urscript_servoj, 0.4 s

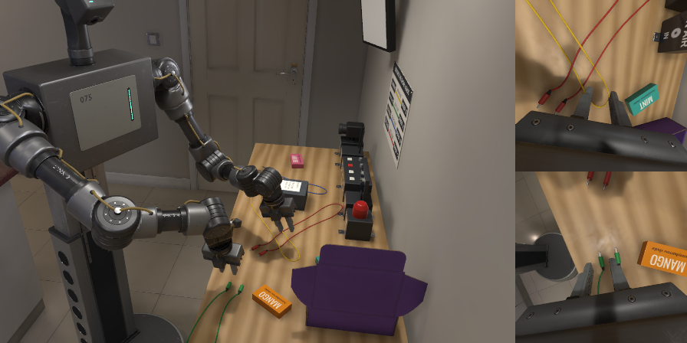R joints 61 -2 -83 62 -67 -15 37, 492 79 78, -7 33 -94, 95 30 4, 30. L joints 15 18 -17 98 11 -99 109, 530 349 88, 22 28 -93, 93 23 29, 30. Torso joints 935. Base. Camera 1117 -691 962, -49 72 -48, 82 57 2
servoj([1.0696, -0.0315, -1.4514, 1.0857, -1.1738, -0.2641, 0.6417]) # right
rq_move(185) # right
servoj([0.2598, 0.3110, -0.2972, 1.7119, 0.1931, -1.7362, 1.9060]) # left
rq_move(186) # left
set_torso([0.935])
set_base([0.000, 0.000, 0.0000])

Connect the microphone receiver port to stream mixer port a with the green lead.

servoj([1.0144, -0.1126, -1.5209, 0.8378, -1.0822, -0.2038, 0.4942]) # right
servoj([0.2593, 0.3117, -0.2986, 1.7136, 0.1933, -1.7364, 1.9075]) # left
set_base([0.000, 0.000, 0.0001])
